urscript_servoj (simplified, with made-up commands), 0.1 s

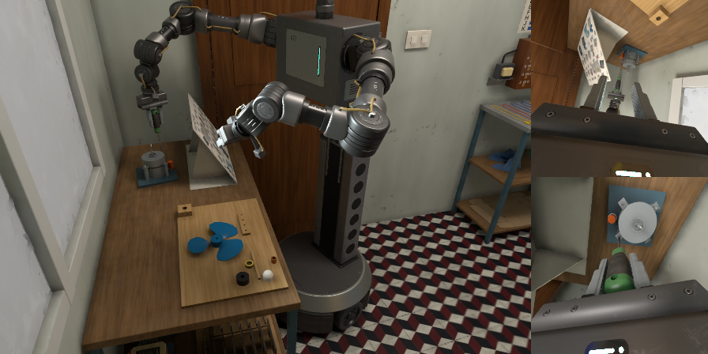R joints 105 40 -126 82 -65 15 -144, 577 -403 225, 0 0 -100, 100 9 0, 33. L joints 71 42 -62 102 -63 17 60, 531 113 327, 0 -78 -62, 100 0 0, 40. Torso joints 849. Base. Camera 1038 1063 842, -48 -71 -52, -82 57 -2
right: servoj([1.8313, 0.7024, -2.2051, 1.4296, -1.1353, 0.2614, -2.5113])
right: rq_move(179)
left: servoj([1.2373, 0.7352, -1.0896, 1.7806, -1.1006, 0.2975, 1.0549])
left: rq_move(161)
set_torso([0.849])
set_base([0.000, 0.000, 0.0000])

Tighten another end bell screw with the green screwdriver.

right: servoj([1.7981, 0.7143, -2.1497, 1.4183, -1.1694, 0.2359, -2.2521])
right: rq_move(209)
left: servoj([1.2380, 0.7328, -1.0908, 1.7771, -1.1012, 0.2974, 1.0540])
